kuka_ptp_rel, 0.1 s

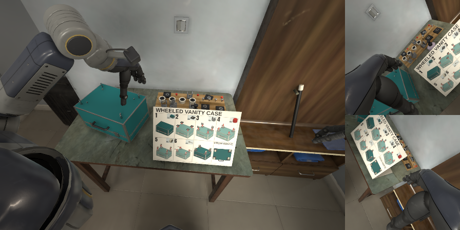R joints 76 82 -70 89 104 -80 -38, 472 -338 386, 0 0 -100, 64 77 0, 96, tips 15 -12 123, 21 106 124, 4 106 125, -13 107 122, -28 104 102. L joints 72 88 -53 115 79 -96 38, 429 288 472, 0 0 -100, -100 0 0, 96, tips 15 12 123, 21 -106 124, 4 -106 125, -13 -107 122, -28 -104 102. Torso joints 670. Base. Camera 107 28 780, 63 24 -74, 36 -93 0

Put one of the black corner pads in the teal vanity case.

R: PTP_REL {A1 -0.10, A2 0.01, A3 -0.02, A4 -0.09, A5 -0.03, A6 0.01, A7 0.00}
L: PTP_REL {A1 -0.05, A2 -0.02, A3 -0.07, A4 -0.09, A5 -0.06, A6 0.04, A7 -0.05}
SET_base({forward 1.0, left 0.5, turn_left -0.05})
